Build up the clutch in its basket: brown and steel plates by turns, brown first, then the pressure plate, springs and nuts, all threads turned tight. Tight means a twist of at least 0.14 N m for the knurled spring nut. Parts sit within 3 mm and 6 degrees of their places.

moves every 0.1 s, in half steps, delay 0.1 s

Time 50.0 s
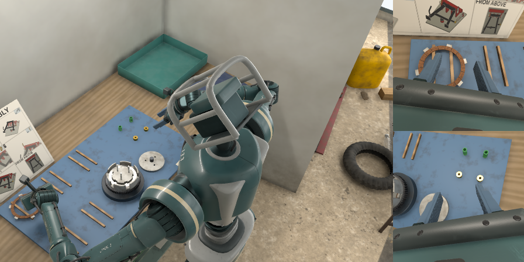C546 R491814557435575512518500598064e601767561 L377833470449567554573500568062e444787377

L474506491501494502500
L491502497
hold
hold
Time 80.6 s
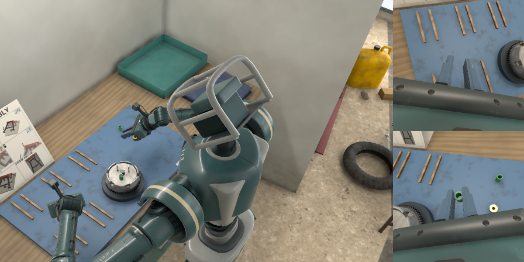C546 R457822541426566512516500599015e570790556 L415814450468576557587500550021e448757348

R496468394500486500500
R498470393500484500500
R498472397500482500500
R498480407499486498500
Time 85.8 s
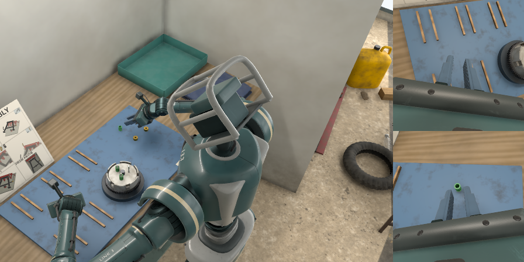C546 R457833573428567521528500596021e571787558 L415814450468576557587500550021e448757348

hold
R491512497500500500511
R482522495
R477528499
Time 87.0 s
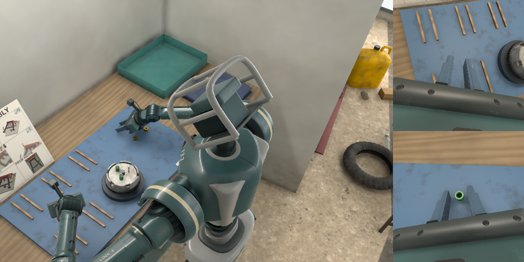C546 R448845574428567521528500596032e560791554 L415814450468576557587500550021e448757348

hold
R500500500500500500480
hold
hold
hold
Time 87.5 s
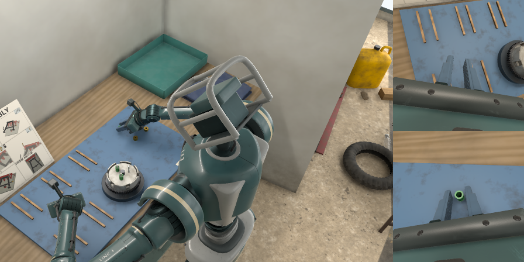C546 R448845574428567521528500596021e560791554 L415814450468576557587500550021e448757348

hold
hold
R501478497500496500500
R502456489500494500500
R510446464500490500500
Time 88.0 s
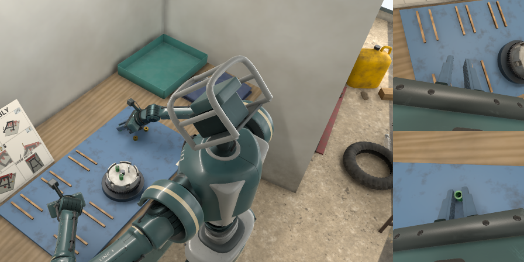C546 R448843574428567520527500596014e560791555 L415814450468576557587500550021e448757348

R516450434500486500500
R523456412500484500500
R526462403500486500500
R526466400500486500500
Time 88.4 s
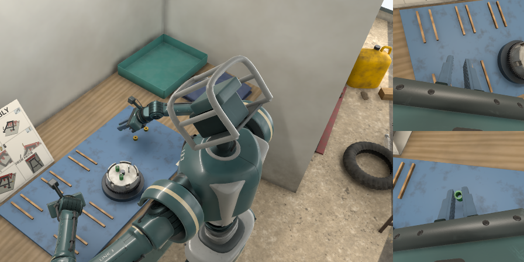C546 R451832562427566514518500598014e566788557 L415814450468576557587500550021e448757348

R525466401500484500500
R525466398499484498500
R526466400499486498500
R525466401500486500500
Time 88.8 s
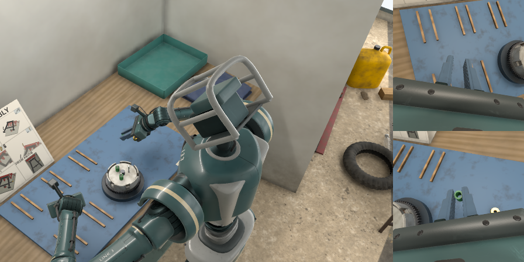C546 R456825541426567506508500600014e569788557 L415814450468576557587500550021e448757348

R525466401500484500500
R525466398500482500500
R526466400500480500500
R523474409500486500500e482518484
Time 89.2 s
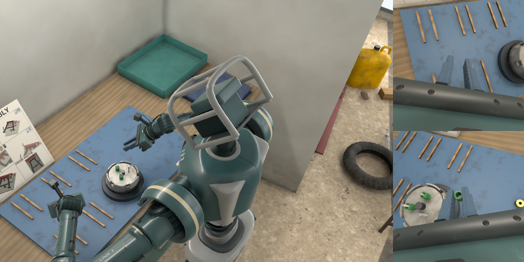C546 R462817520425566498497499600014e568789556 L415814450468576557587500550021e448757348

R519482422500492500500e478524479
R515490439499494498500e480522482
R512496458499494498500
R507500478
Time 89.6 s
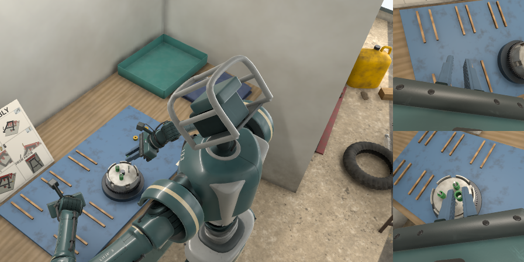C546 R466813503426567492489500599014e564793553 L415814450468576557587500550021e448757348

hold
hold
hold
R497510499499500503500
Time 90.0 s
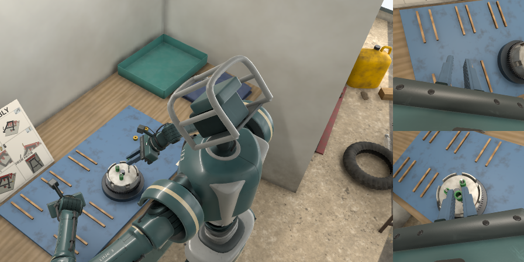C546 R467813500426567491488500599014e563794552 L415814450468576557587500550021e448757348

R496520498
R496532498
R499536498
R500538500
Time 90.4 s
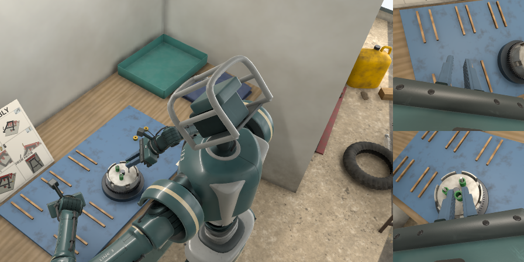C546 R466818500425566491488500599014e564796551 L415814450468576557587500550021e448757348

R500534500
R500528500
R500518500
R500510500
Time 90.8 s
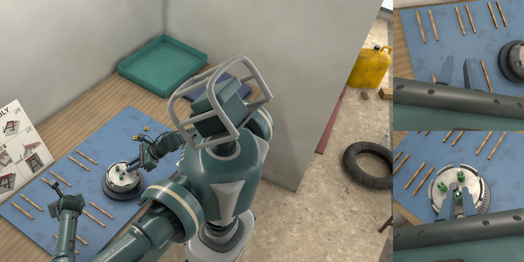C546 R466824500425566491488500599014e567797550 L415814450468576557587500550021e448757348

hold
hold
hold
R500500500500500500506
hold
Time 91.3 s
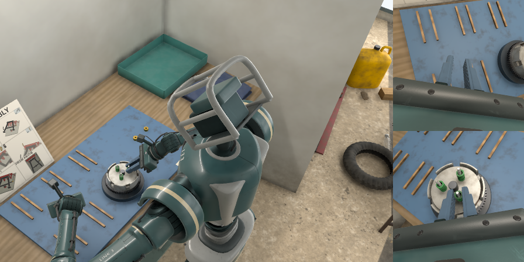C546 R466825500425566491488500599014e567798550 L415814450468576557587500550021e448757348

hold
hold
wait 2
R500474500
R501446502
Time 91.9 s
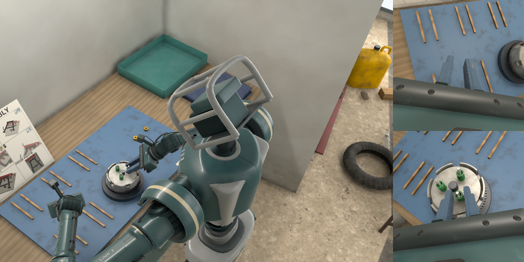C546 R466825500425566491488500599020e567798550 L415814450468576557587500550021e448757348

R502420506
R501416516500502500500e480474521
R506460552499510498500e513476520
R512516586501518497500
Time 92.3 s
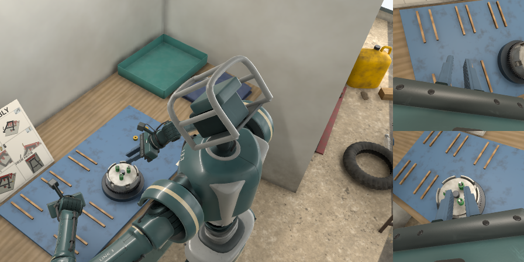C546 R466809502425566491489500599020e563793553 L415814450468576557587500550021e448757348

R516546605501522497500
R516552610501522497500
R514550609499520498500
R515550608501520497500
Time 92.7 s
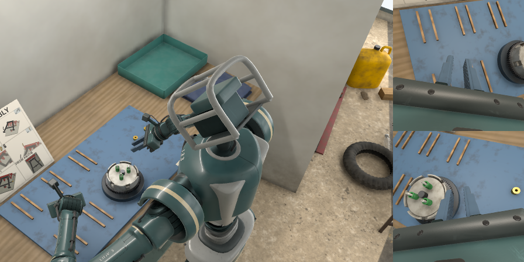C546 R470818524426568503504500600020e575788557 L415814450468576557587500550021e448757348

R516550605501520497500
R516550605501520497500
R516546598501520497500
R513540588501518497500
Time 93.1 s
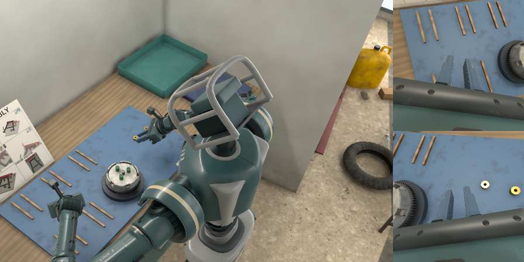C546 R473829546429569513518500598020e584784559 L415814450468576557587500550021e448757348

R510530568499514498500
R508522550499510498500e508502497
R505512525
hold
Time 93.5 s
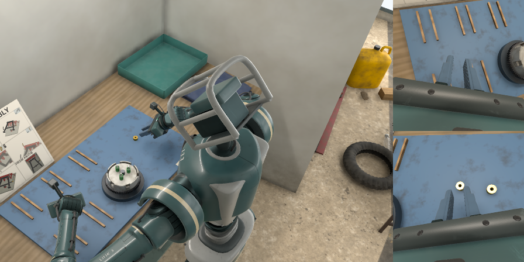C546 R475835559431570519527500596020e586783559 L415814450468576557587500550021e448757348

hold
R491510501500500500515
R482522502
R476528504
R476526504
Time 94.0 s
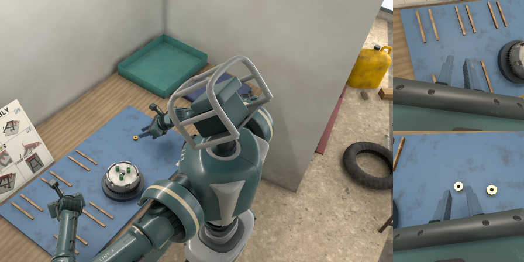C546 R474837560431570519527500596027e585785558 L415814450468576557587500550021e448757348

R478526503
R479526505
R479524505
R482522505
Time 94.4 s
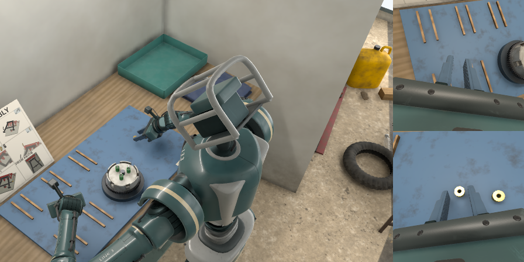C546 R469842560431570519527501596035e579788557 L415814450468576557587500550021e448757348

R489514502
hold
R500500500
hold
R500500500500500500478
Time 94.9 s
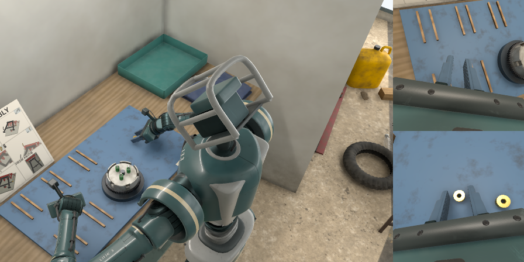C546 R466846561431570519527500596035e577790556 L415814450468576557587500550021e448757348

hold
hold
hold
hold
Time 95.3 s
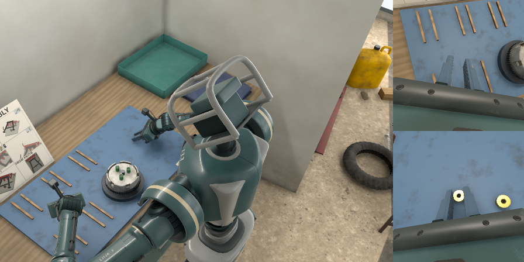C546 R466846561431570519527501596019e577790556 L415814450468576557587500550021e448757348

hold
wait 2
R499478498500498500500
R499456491500494500500
R494444466500490500500
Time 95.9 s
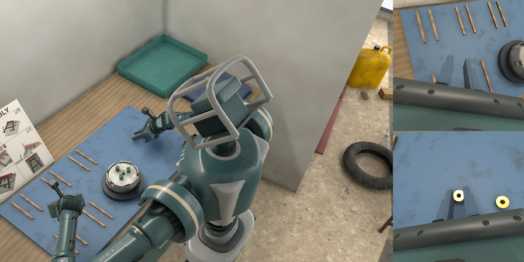C546 R466843561431570518526500597019e577789556 L415814450468576557587500550021e448757348

R488442440500488500500
R486444418500486500500
R483446407500486500500
R483452403500486500500
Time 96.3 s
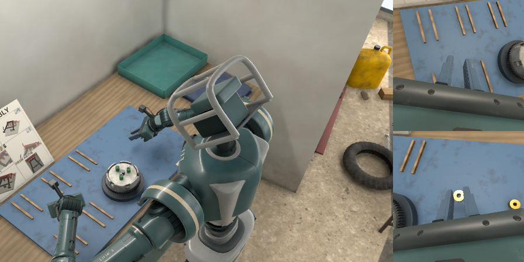C546 R464833550430570513518500598019e576786558 L415814450468576557587500550021e448757348

R484452405500486500500e464516490
R484452405500486500500
R482454406500484500500
R482462401499484498500
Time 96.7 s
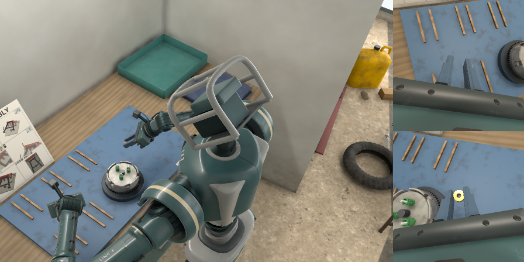C546 R460821528429570505507500600019e569789557 L415814450468576557587500550021e448757348

R483470403499486498500
R484478409498488501500
R488488421498490501500
R490496439500492500500
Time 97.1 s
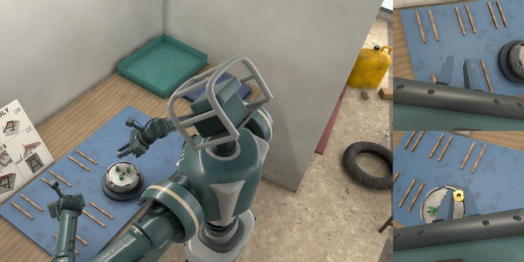C546 R456815508429570498497501600019e557792553 L415814450468576557587500550021e448757348

R492498457500494500500e475516478
R496500476e490512485
hold
hold
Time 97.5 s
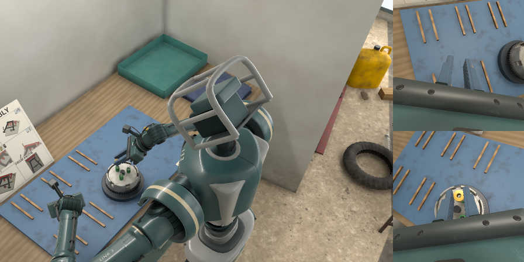C546 R455815501429570495494501600019e551795549 L415814450468576557587500550021e448757348

hold
R498510501
R498518501501500502500
R498522501
R499522503
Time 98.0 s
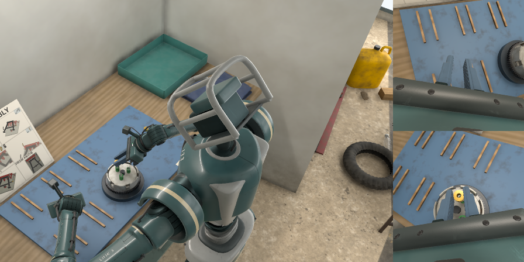C546 R455817501429570495494500600019e552795548 L415814450468576557587500550021e448757348

R500518500
R500514500
R500508500
hold
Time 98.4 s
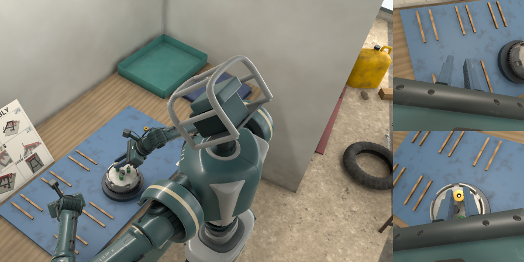C546 R455820501428570496494500600019e553796548 L415814450468576557587500550021e448757348

R500502500
hold
R500502500501500497515
R500504500501500487500
R500504500501500477500
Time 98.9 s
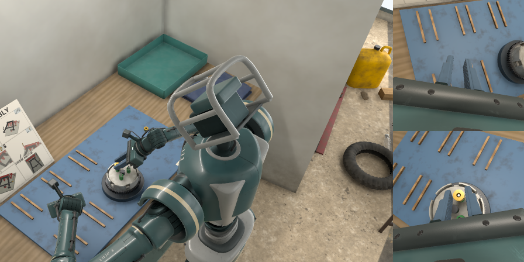C546 R455821501430571496494500600029e553796548 L415814450468576557587500550021e448757348

R500502500502500467500
R502502499501500463500
R502502499503500462500
R504502499503500462500
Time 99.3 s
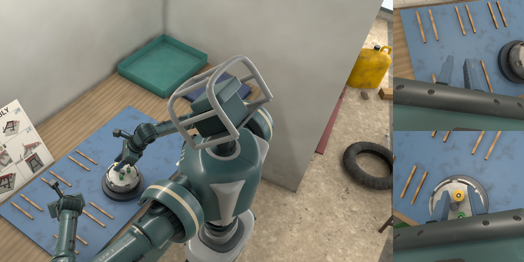C546 R455822501448585497494500600034e543793547 L415814450468576557587500550021e448757348

R504502499503500462500
R503502501503500462500
R503500501503500462500
R504500499503502462500
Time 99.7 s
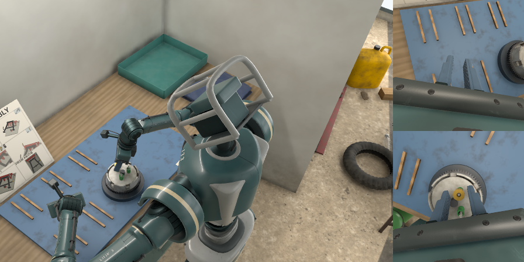C546 R456823501474597499494500600034e531787544 L415814450468576557587500550021e448757348

R504500499503500464500e450462483
R503500501501500470500e456454491
R501498502502500482500
R500498500500500493500
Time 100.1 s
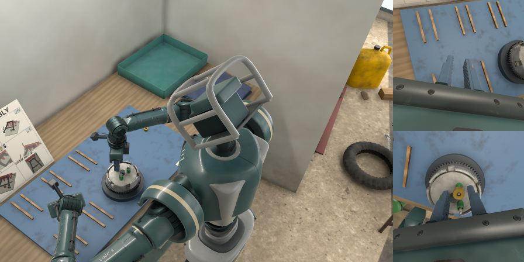C546 R456823501498600500494500600034e521780541 L415814450468576557587500550021e448757348

hold
hold
R498502501500500500476
R498504501500502500500e499490506
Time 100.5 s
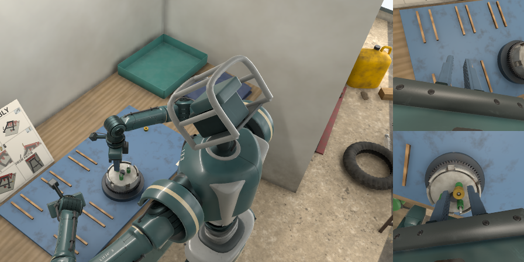C546 R456822501499600500494500600032e520779540 L415814450468576557587500550021e448757348

R500504500500508500500e498486508
R500502500500522500500e499490506
R500502500500556500500
R500502500500592500500
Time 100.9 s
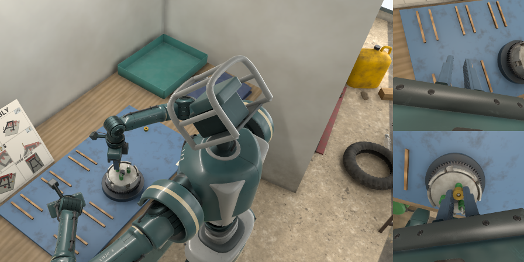C546 R456823501500600500506500600019e519777541 L415814450468576557587500550021e448757348

R500502500500608500500
R500502500500612500500
R500502500500612500500e502514492
R500502500500614500500e502508496
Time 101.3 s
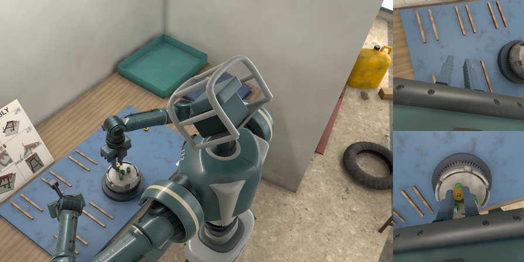C546 R456823501499600500567500574018e520781539 L415814450468576557587500550021e448757348

R500502500500614500500e500500500
R500502500500614500500e500500500
R500502500500612500500
R500502500500612500500e501504497
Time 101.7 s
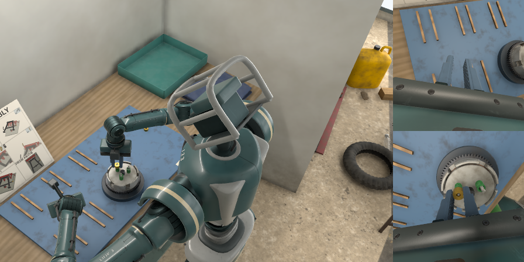C546 R456823501499600500600501491018e520781539 L415814450468576557587500550021e448757348

R500502500500614500500e500500500
R500502500500616500500e499498503
R500502500500614500500e501504497
R500502500500614500500e500500500
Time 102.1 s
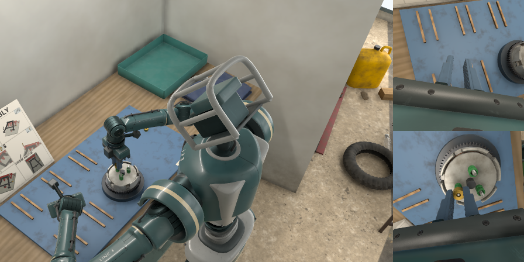C546 R456823501499600500561501421018e520782538 L415814450468576557587500550021e448757348

R500502500500614500500e501502497
R500502500500614500500e500500500
R500502500500614500500e501504497
R500502500500614500500e500500500
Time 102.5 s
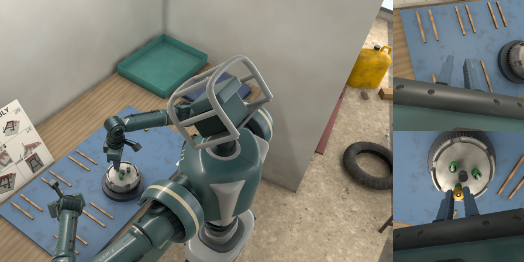C546 R456823501499600500484500401018e520782538 L415814450468576557587500550021e448757348

R500502500500614500500e500502500
R500502500500614500500e499498503
R500502500500614500500e501504497
R500502500500612500500e500500500
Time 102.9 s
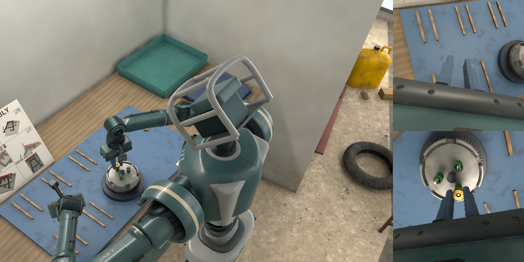C546 R456823501499600500417500445018e520782538 L415814450468576557587500550021e448757348

R500502500500614500500e501502497
R500502500500614500500e500500500
R500502500500614500500
R500502500500606500500
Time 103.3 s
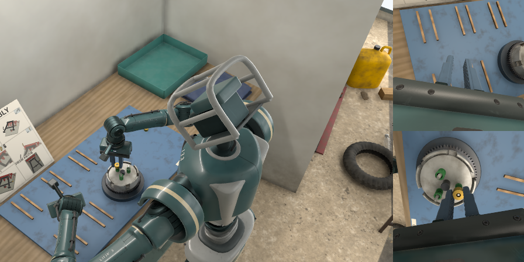C546 R456823501499600500403499523018e520782538 L415814450468576557587500550021e448757348

R500502500500568500500e503514491
R500502500500526500500
hold
hold
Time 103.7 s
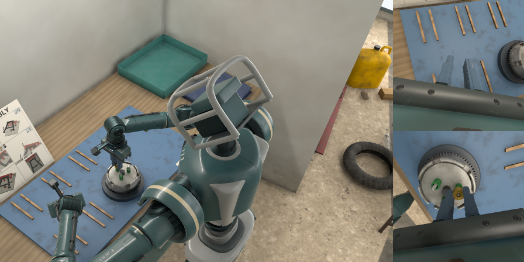C546 R456823501499600500420499560018e521785536 L415814450468576557587500550021e448757348

R500502500500492500510
R500502500500478500508
R500502500500442500500
R500498500500406500500
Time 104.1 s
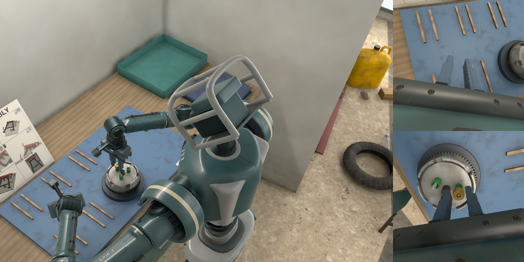C546 R456823501499600500414499551026e521785536 L415814450468576557587500550021e448757348

R500498500500388500500e496470519
R500498500500384500500
R500500500500384500500
R500500500500384500500
